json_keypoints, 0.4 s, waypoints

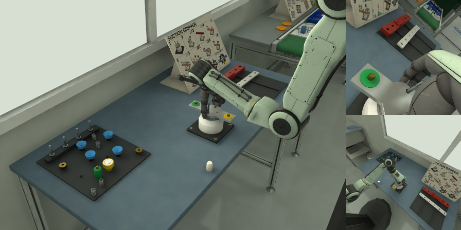R 505 -143 101, -2 1 -100, 4 -100 -1, 77, tips 19 7 149, 30 104 150, 8 103 150, -14 52 67. Base. Camera -102 914 916, 50 -65 -57, -80 -60 -1
{"arm": {"points": [507.7, -143.9, 220.6, 503.1, -94.3, 101.0, 507.3, -191.6, 100.2], "thumb": [19.0, 6.8, 148.8], "index": [30.1, 103.7, 149.9], "middle": [8.1, 103.0, 149.6], "ring": [-13.5, 52.0, 67.4]}, "base": [0.0, 0.0, 0.000]}

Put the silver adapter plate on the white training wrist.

{"arm": {"points": [507.7, -144.1, 221.6, 503.1, -94.2, 102.0, 507.5, -192.1, 101.2], "thumb": [18.8, 5.6, 148.8], "index": [30.0, 104.7, 149.9], "middle": [8.1, 104.1, 149.7], "ring": [-13.5, 52.1, 67.4]}}
